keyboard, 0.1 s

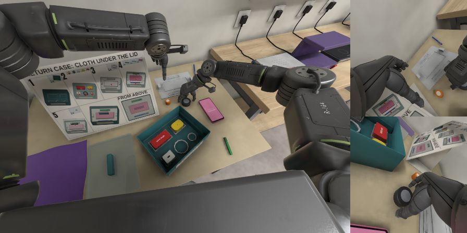R 59 505 428, 1 100 0, -99 1 -12, 45, tips 13 0 104, 12 79 106, 6 36 62, -9 34 55, -19 34 49. L -49 328 444, 0 100 0, 12 0 -99, 81, tips 13 10 103, 18 -89 104, 3 -90 105, -11 -90 102, -24 -88 86. Base. Camera 1347, 0 84 54, 100 0 0

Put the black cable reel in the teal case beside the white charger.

R> w1
